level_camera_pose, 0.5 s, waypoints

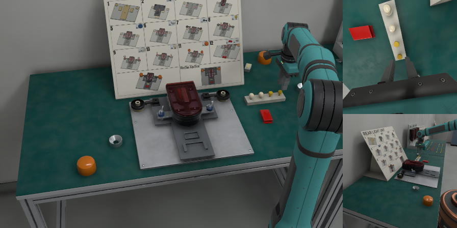R 446 961 1206, 0 100 0, -18 0 98, 28. Base. Camera 1035, 1 68 73, 100 -1 0
R612740552500600500482500598028 B500500500

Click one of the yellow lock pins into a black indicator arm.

R611748552
